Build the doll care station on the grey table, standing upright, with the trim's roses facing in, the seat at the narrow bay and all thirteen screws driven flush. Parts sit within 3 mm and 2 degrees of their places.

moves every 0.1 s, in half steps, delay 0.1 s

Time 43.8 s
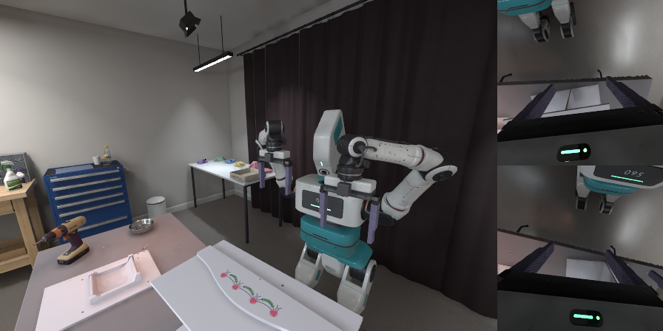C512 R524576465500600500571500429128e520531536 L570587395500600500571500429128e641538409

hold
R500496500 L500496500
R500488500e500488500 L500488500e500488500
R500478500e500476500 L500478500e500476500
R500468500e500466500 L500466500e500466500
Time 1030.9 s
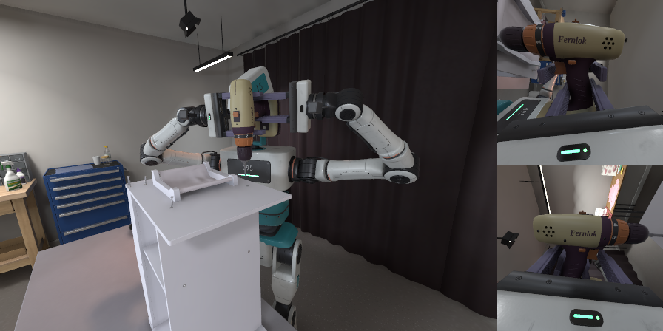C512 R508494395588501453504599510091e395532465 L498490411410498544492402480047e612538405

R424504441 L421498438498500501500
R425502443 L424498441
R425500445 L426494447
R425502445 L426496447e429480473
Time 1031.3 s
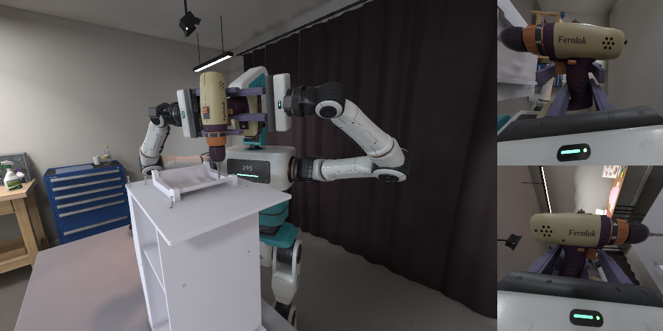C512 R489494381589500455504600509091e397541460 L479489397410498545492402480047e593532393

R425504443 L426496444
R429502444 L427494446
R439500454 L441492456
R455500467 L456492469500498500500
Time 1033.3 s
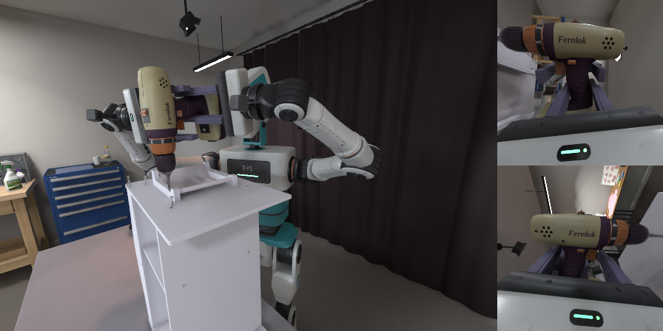C512 R468495365589500455505599509091e403541455 L458490381410498544492402480047e573528388

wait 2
R506504498500502500500 L506498498
R509508495 L509502495
R507510496502502499500 L507502496
R503508500502502499500 L504500502
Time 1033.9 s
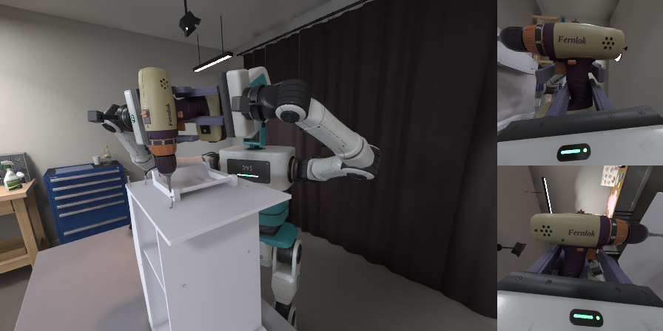C512 R469496365589500454505599509091e403541455 L459491380410498544492402480047e573529388

R500506503 L501500504
R500504503500502500500 L499500506
R501506502 L500500503
L501500502
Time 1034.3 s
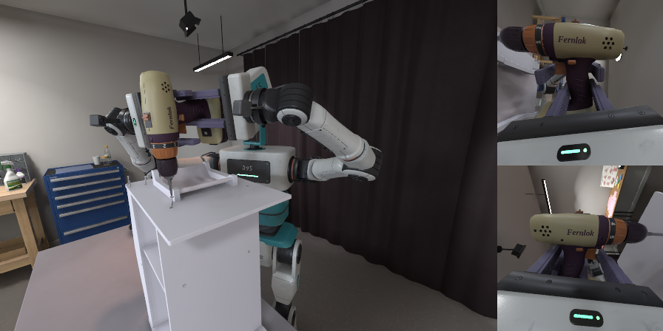C512 R469497364588499453506599510091e402543456 L459492380410498544492402480047e574530388

R500502503
L500496503
R498498504 L498494504
R497498505 L495494504
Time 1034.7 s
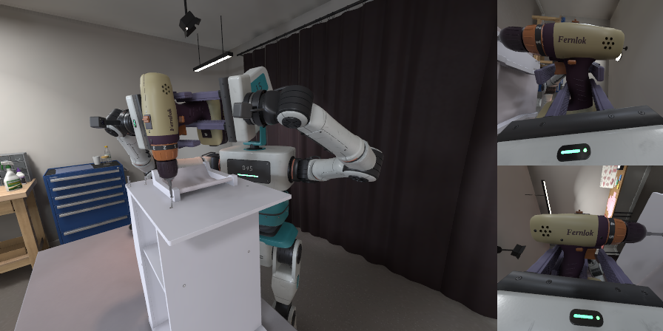C512 R469498364588500453506599510091e401543456 L459493380410498544492402480047e574530388

R495498504 L494494505
R495498504
L495494504
hold
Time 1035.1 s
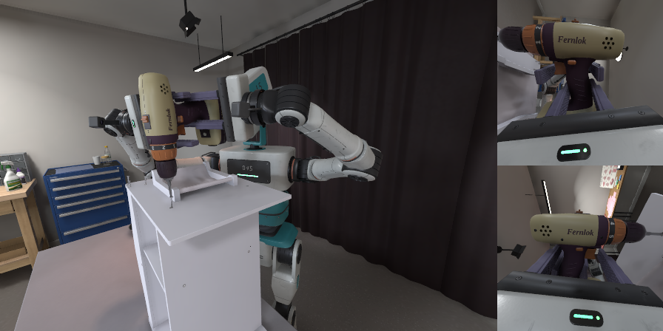C512 R468498365588500453506599510091e401543456 L458493380410499543492402480047e573530388

hold
R498500501
hold
hold
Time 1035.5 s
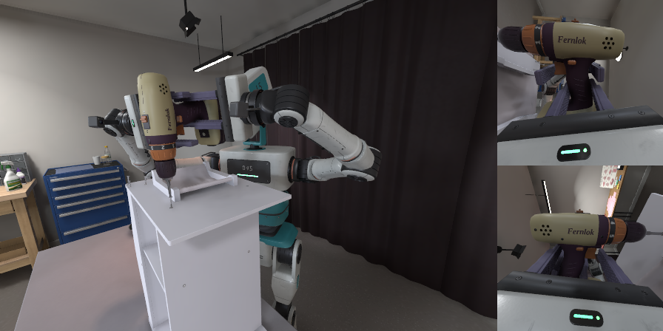C512 R468498365588500453506599510091e401543456 L458493380410499544492402480047e573530388

hold
hold
hold
hold
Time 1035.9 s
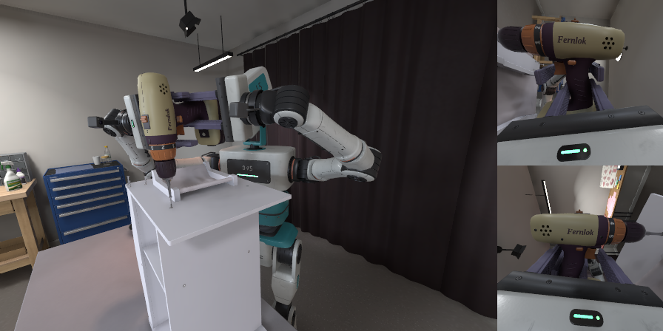C512 R468498365588500453506599510091e401543456 L458493380410498544492402480047e573530388

hold
hold
hold
hold
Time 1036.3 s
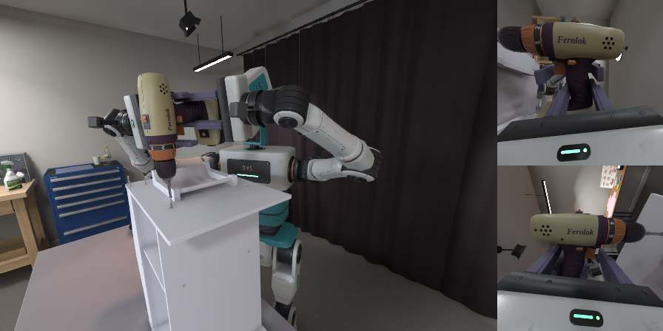C512 R468498364588500453506599510091e401543456 L458493380410498544492402480047e573530388

hold
hold
hold
hold
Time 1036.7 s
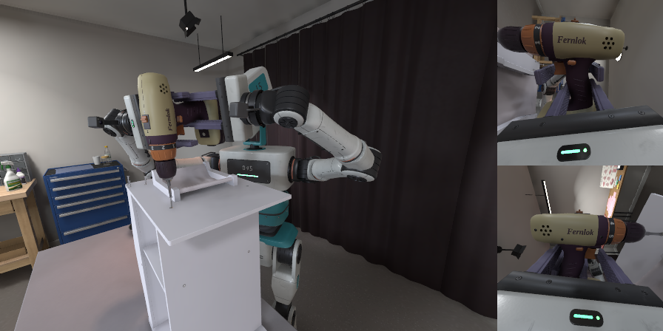C512 R468498364588500453506599510091e401543456 L458493380410498544492402480047e573530388

hold
hold
hold
hold
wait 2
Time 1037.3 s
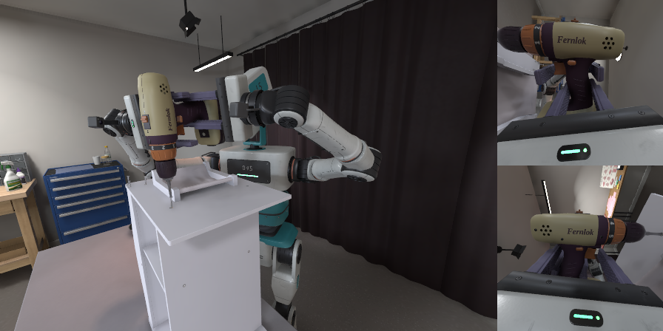C512 R468498365588500453506599510091e401543456 L458493380410498544492402480047e573530388

R501498504
R498498504 L498494504
R498498504
R498498504 L499494506
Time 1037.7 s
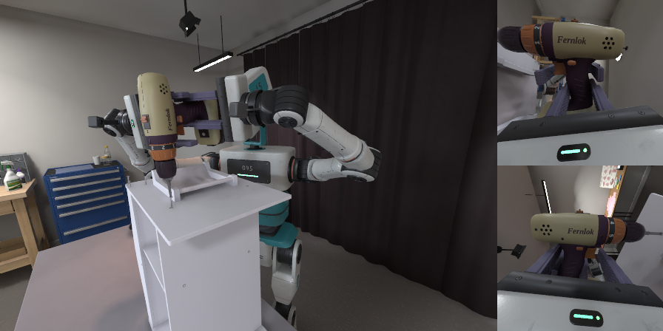C512 R468498365588500453506599510091e401543457 L457493380410499544492402480047e573530388

L499494506
hold
R500500503502502499500 L500496503
R500502503502502499460 L500498503
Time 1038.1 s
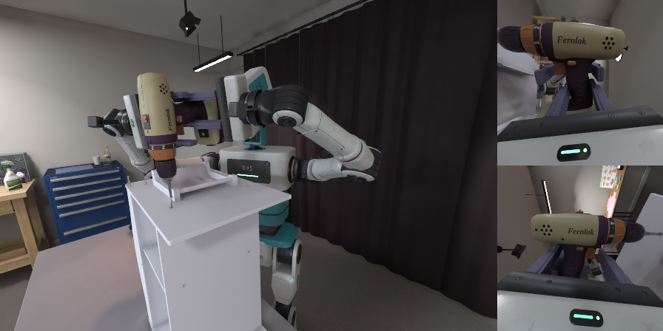C512 R467498365588500452506599510091e400543457 L457493380410499544492402480047e573530388

R500504503503500500460 L501498502503500500500
R501502502501500502460 L501498502
R503500500500500500460 L501500502
R502514499503500500490 L500502500
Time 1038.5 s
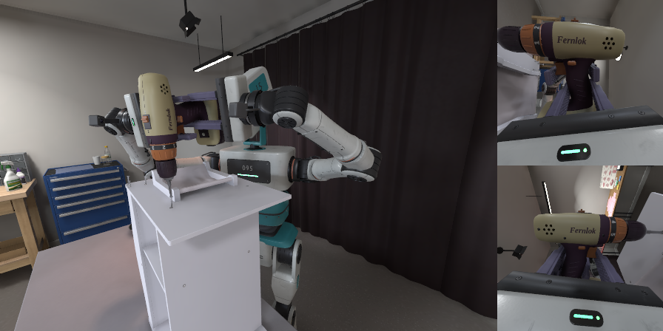C512 R467496366587499452506599510061e400543457 L457493381410498543493402482047e573531387

R503520497504498499490 L501500502
R501526492504500499490 L499506498
R501526492506500498490 L499506498
R501528492 L497508497505500496500
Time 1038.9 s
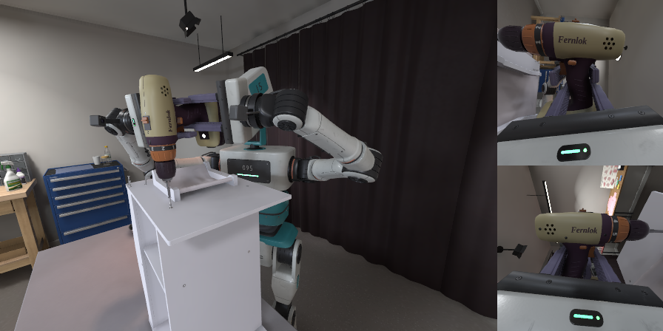C512 R467497366588499452506599510060e400544458 L457494381410498543493402481047e574532387

R501528492 L497508497
R501528492 L500508497
R502530490507500499500 L499510496
R501530489 L499510496507502496500
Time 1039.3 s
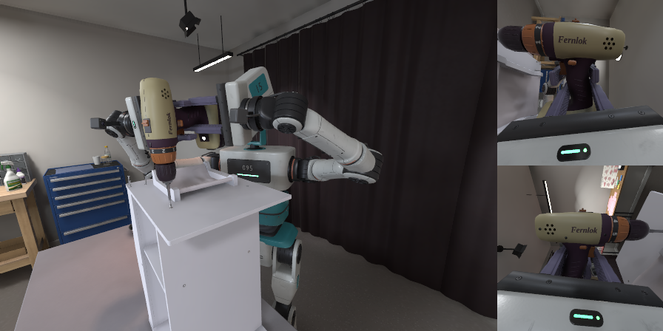C512 R467499367588499452506599509060e399545458 L457496381410498543493402481047e574532387

R501530489 L499510496
R500530490 L499510496
R500530490 L499508496
L499508496
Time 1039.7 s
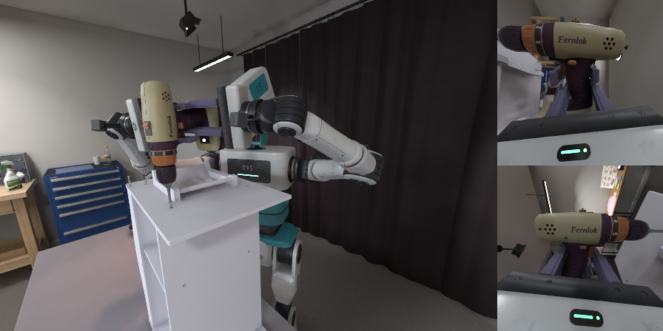C512 R468500367588499452506599509060e399546458 L457497381410498544493402481047e574533387

R501528489 L499508496
R501528489 L499508496
R500528490 L499508496
R500528490 L499508496
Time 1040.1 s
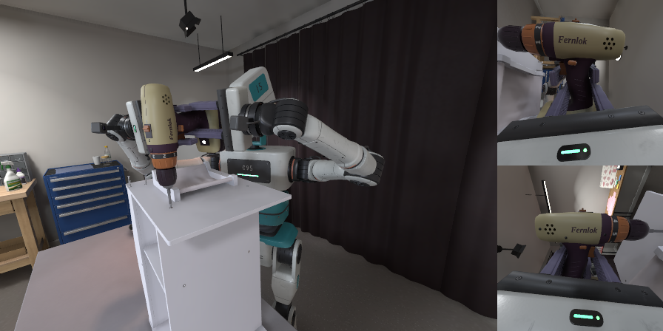C512 R467501367588499452506599510060e399546458 L457498381410497543493402481047e575534387

R500528490 L499506496
R500528490 L499506496
L499506496
R502526490 L500506497
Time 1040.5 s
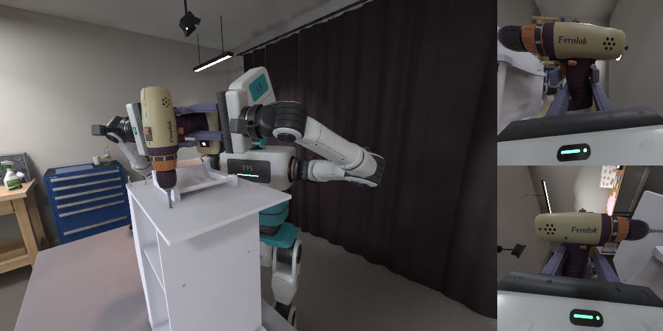C512 R467502366588499452507599510060e398547458 L457499381410498543493402481047e575534387

R502526490 L500506497
R501526492 L500506497
R502528490
R503528487 L503508495
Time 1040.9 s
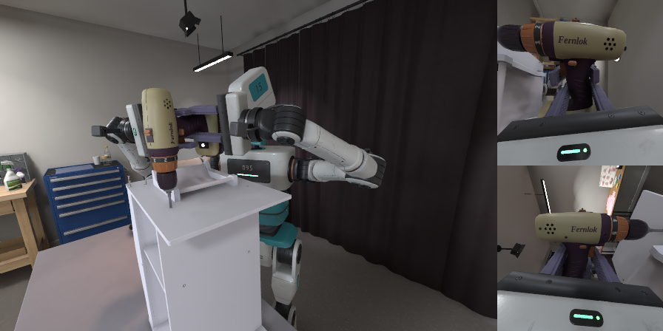C512 R467503367588499453506599510060e398548458 L457500382410496542495402480047e576536387

hold
hold
hold
R501528486506502498530
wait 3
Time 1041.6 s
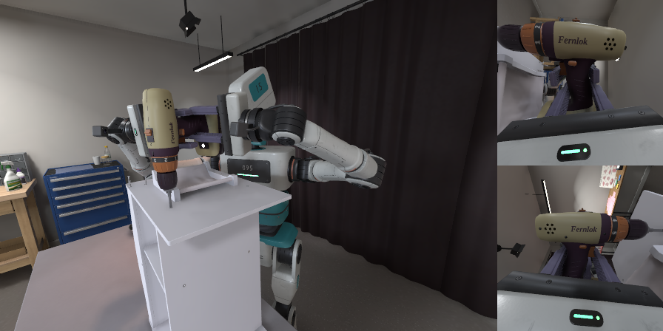C512 R467503367588499453506599509060e398548459 L457500382410496543495402481047e576536387

hold
hold
hold
hold
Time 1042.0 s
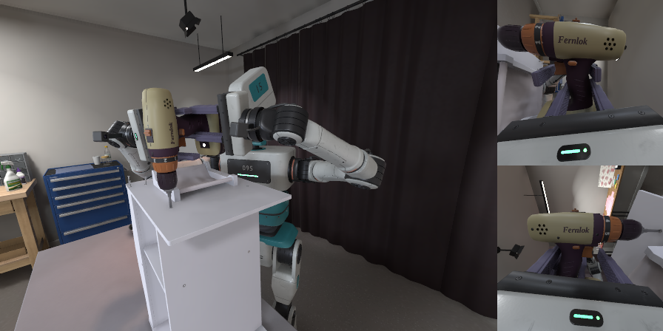C512 R468506366588500452506599511090e398550459 L457500381410496544494402480047e575535387

hold
hold
R499476493502498499500 L497480497503500495500
R498448494499498498500 L496452498502500496500
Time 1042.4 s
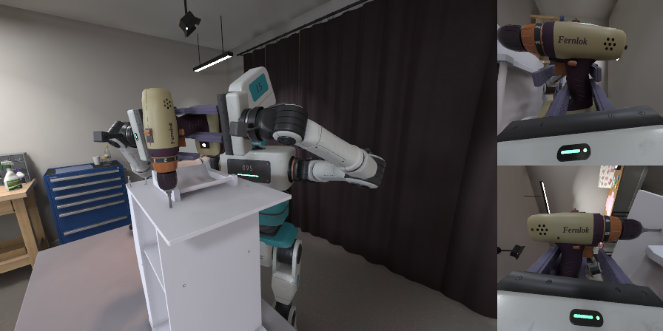C512 R468506366588499452507599511090e397550459 L457500381410497544493402480047e575535387

R492436509496496501500 L492428509498500501500
R482440528 L484424531494498505500
R461464547497498500500 L459454551e481470508
R439494558497498500500 L440482562497500505500e477482503
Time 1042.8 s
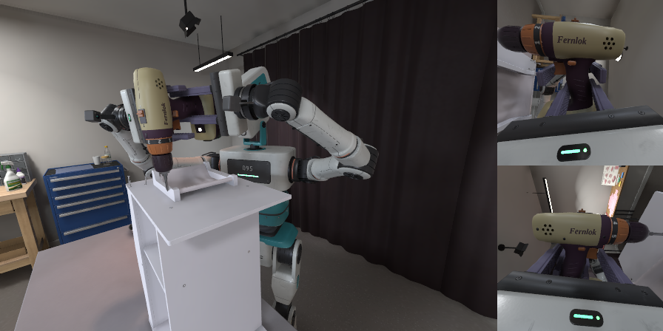C512 R465493368589499454506599510090e400542457 L454489384410499544492402480047e570528388

R430508562 L430498562
R429506565 L431498564
R433504567 L437494565
R436504567 L436494567498500504500
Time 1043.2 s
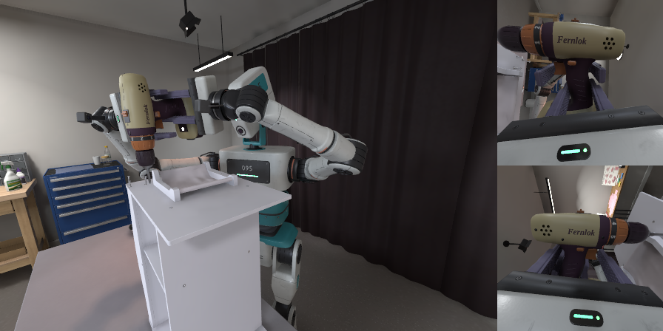C512 R449494382589498455507599509090e391545467 L438490397410498544493402480047e564525388

R434504564500498503500 L435494566
R434504564 L434498564
R434506564 L437496562
R438506563 L438496561
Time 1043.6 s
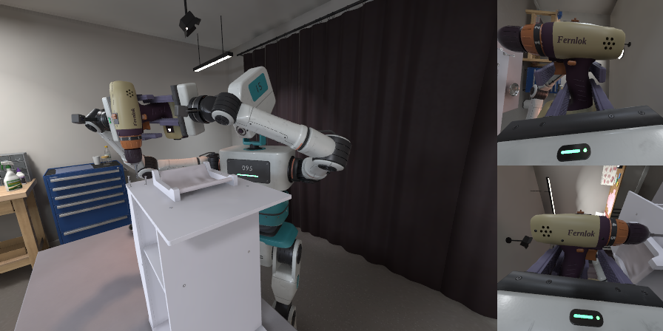C512 R432495397589499455506599509090e382549481 L421491413410497544493402480047e551522390

R448502553 L448494550498498504500
R462502539500500503500 L462492536
R481502521 L483490517
hold
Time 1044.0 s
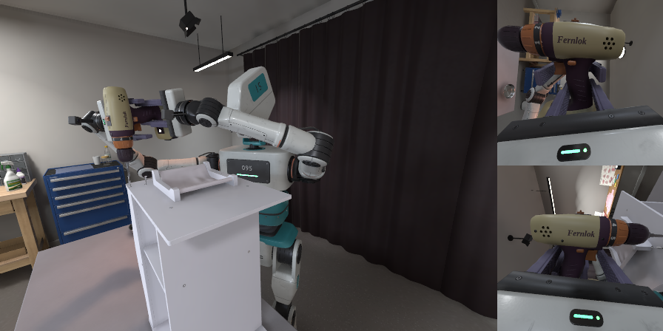C512 R423496406589500455505600508090e379549487 L412491422410496544494402480047e544520392

hold
hold
hold
hold
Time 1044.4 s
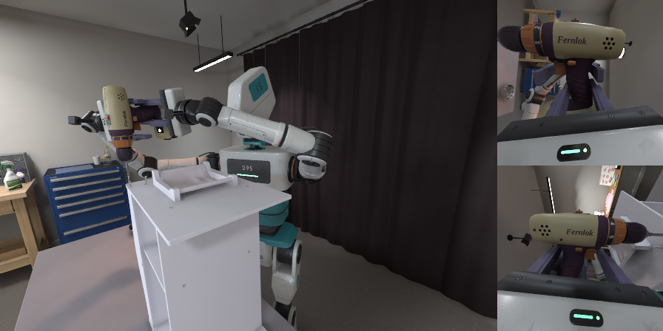C512 R423496406589500455505600508090e379549487 L412491422410496544495402480047e543520393

hold
hold
hold
hold
